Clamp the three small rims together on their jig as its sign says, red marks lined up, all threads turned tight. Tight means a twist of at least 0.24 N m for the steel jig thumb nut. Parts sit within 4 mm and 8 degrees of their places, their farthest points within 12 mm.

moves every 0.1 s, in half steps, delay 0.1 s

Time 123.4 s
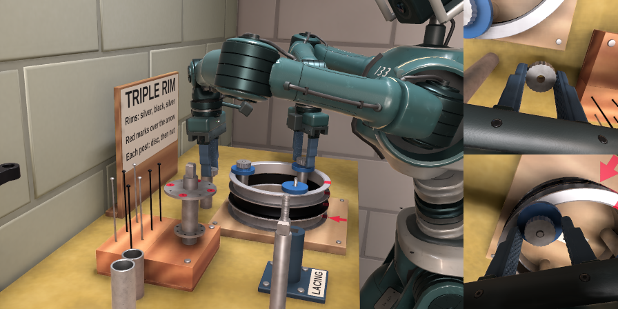C516 R549583517500600500554500416048e555520592 L492581492505600498466500406033e507517420

R500500500500482500500
hold
hold
R500500500500502500460
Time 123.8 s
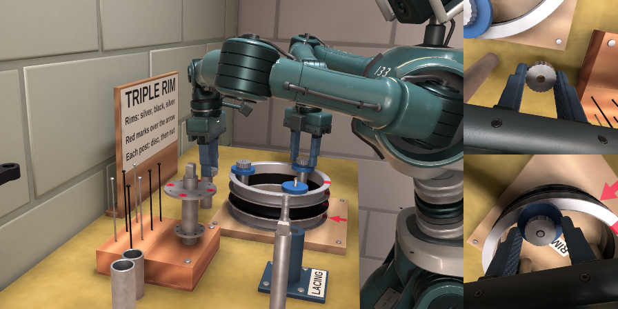C516 R549583517500600500566500425048e555520592 L492581492505600498466500406033e507517420

R500500500500502500460
R500500500500500500460
R500500500500500500465
R500500500500506500500
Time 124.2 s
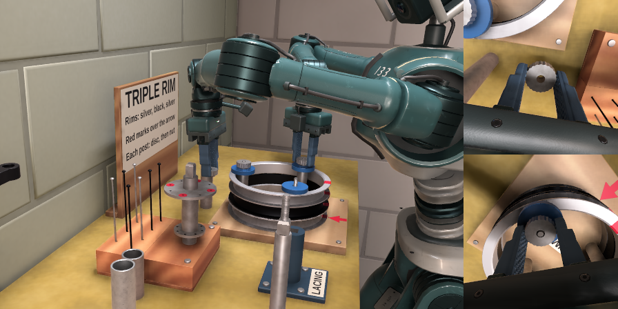C516 R549583517500600500566500425034e555520592 L492581492505600498466500406033e507517420

R500500500500532500500e500490496
R500500500500562500500
R500500500500588500500
R500500500500600500500
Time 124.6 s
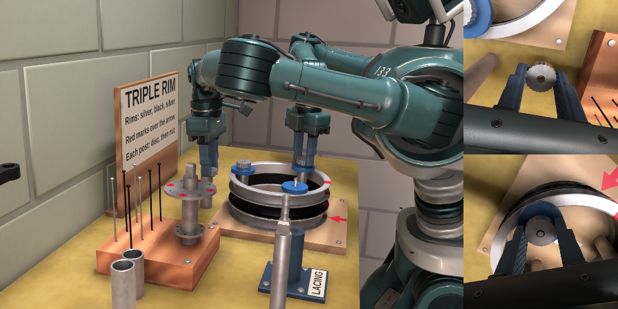C516 R549583517500600500540500408034e555519592 L492581492505600498466500406033e507517420

R500500500500606500500e502486500
R500500498498606500500
R500500498498606500500
R500500498498608502500e502488496
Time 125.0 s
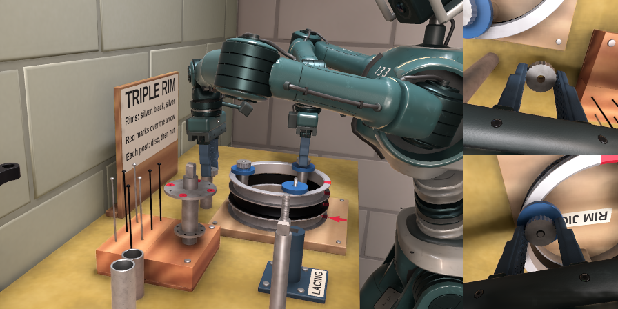C516 R549583517500600500474501403034e556517591 L492581492505600498466500406033e507517420

R500500498498608502500
R500500498498606502500
R500500498498606502500e504484499
R500500498498606502500
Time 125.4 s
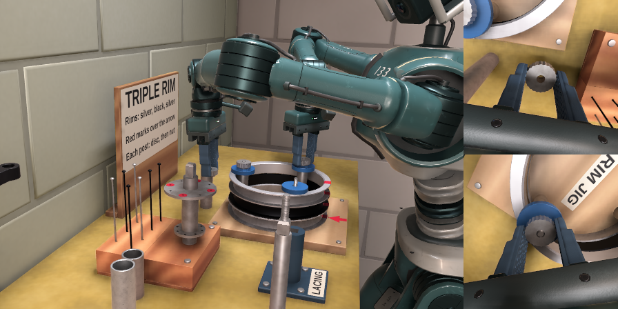C516 R549583517501600501414501450034e556515591 L492581492505600498466500406033e507517420

R500500498498608502500
R499500496498608502500
R499500496500606502500e500486496
R499500496500606502500
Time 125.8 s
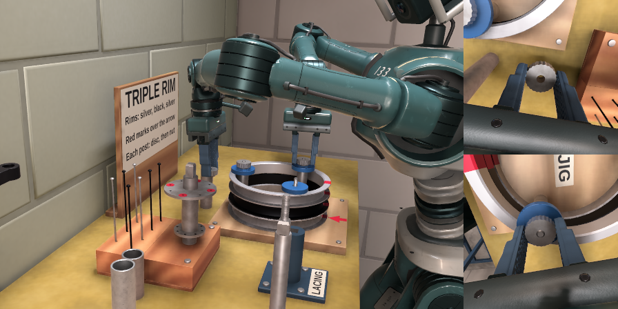C516 R549583517501600500406501534034e556511590 L492581493505600498466500406033e507517420

R498500498500606502500
R498500498500608502500e503482494
R498500498500608502500
R498500498500606502500
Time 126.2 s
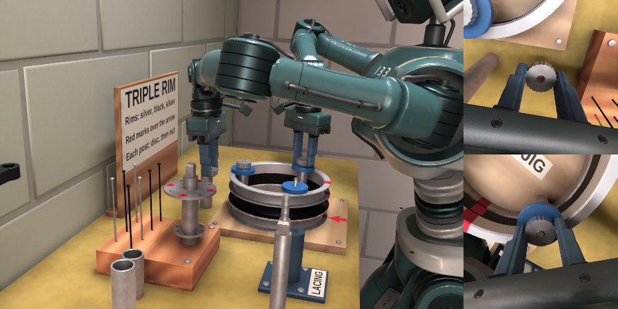C516 R549583517501600500458501591034e557508590 L492581492505600498466500406033e507517420

R498500498500606502500e503482492
R498500498500606502500
R498500498502606502500
R498500498500606502500
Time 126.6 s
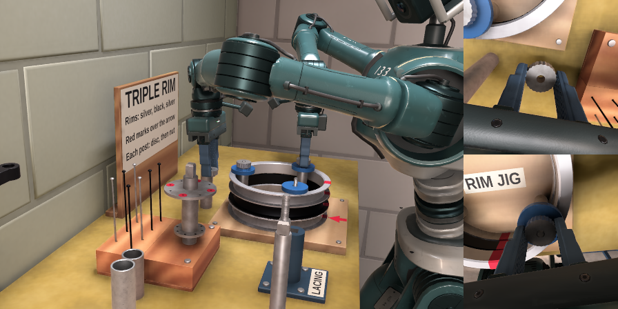C516 R549584517501600500524500597034e558506589 L492581492505600498466500406033e507517420

R498500498500596500500e503480490
R498500498500580500500
R498500498500548500500
R498500498500518500500
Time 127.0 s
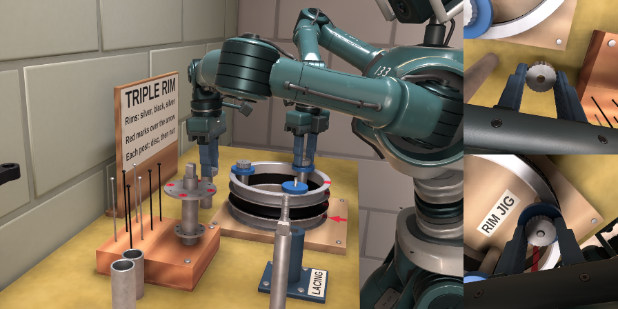C516 R549584517500600500580500560034e558502587 L492581492505600498466500406033e507517420

hold
R498500498500500500500
R500500500
hold
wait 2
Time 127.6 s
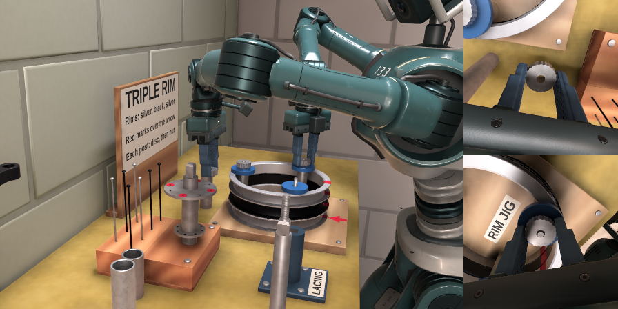C516 R549584517500600500585500553034e559502587 L492581492505600498466500406033e507517420

R500500500500500500514
hold
R498500498
hold
R500500500500496500500
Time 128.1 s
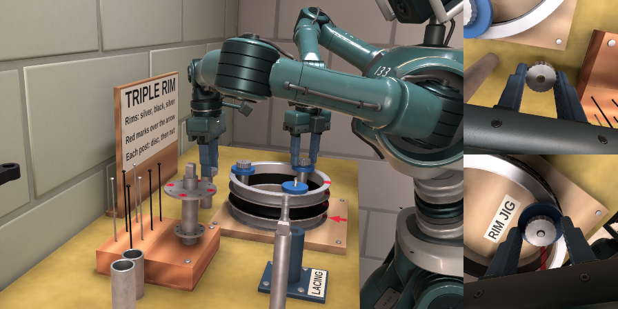C516 R549584517500600500585500553048e558502587 L492581492505600498466500406033e507517420

R500500502500472500500
R500500500500442500500
R500500500500416500500
R500500500500402500500
